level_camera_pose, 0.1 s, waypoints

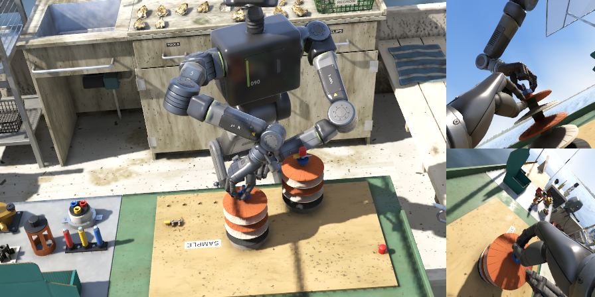R -46 1330 1381, -1 100 -2, -99 -1 -14, 0, tips 28 47 118, 23 55 123, 8 62 125, -10 42 56, -22 41 52. L -26 1366 1452, -23 20 -95, 5 98 20, 0, tips 16 -39 124, 17 -52 124, 7 -45 63, -10 -43 56, -22 -42 51. Base. Camera 1538, -5 64 77, 100 8 0
R488832595499600498401499486000t500500500i500500500m500500500r500500500l500500500 L494841613477520405505598520000t500500500i500500500m500500500r500500500l500500500 B500500500

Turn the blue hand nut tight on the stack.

R489830596500600500402500480042t489468507i501522502m499518500r500498509l500498505 L493842612477522405505598521001t505468483i507532479r501500500l501501501
